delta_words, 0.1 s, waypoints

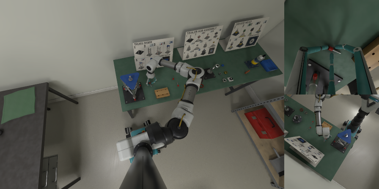R 82 1049 538, 2 100 -5, 43 -6 -90, 28, tips 0 -21 199, 18 10 200, -18 10 199. Base. Camera 1867, 0 93 36, 100 0 0

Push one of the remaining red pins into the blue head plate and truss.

R down 5 away 1 tipaway 0 close 1t500500501i500500500m500500500 B500500500
